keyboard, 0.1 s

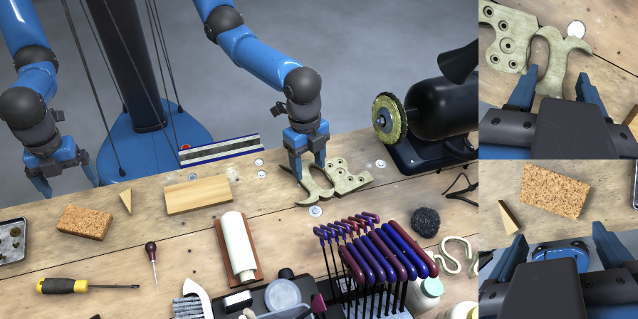R -378 745 409, 9 98 -20, -96 3 -26, 94. L 167 767 471, 17 94 -29, -86 0 -51, 56. Camera 837, 0 84 54, 100 0 0

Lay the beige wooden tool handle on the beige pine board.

L> d1 f11 s3
